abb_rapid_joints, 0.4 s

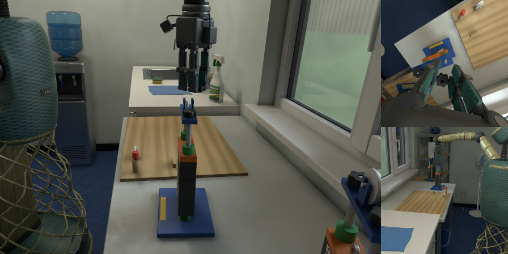R joints 135 24 31 66 -38 -81 36, 899 -305 353, 0 0 -100, 34 94 0, 28. Torso joints 619. Base. Camera 1065 -972 494, -23 91 -35, 97 26 4
MoveAbsJ [135.4,23.8,31.2,66.2,-38.1,-81.2,35.6], vmax, fine, tool0;
g_MoveTo 27.7;
Set_torso [619.2];
Set_base [0.0,0.0,0.0];

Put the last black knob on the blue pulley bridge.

MoveAbsJ [136.8,24.3,30.9,68.9,-38.1,-80.3,36.6], vmax, fine, tool0;
g_MoveTo 16.9;
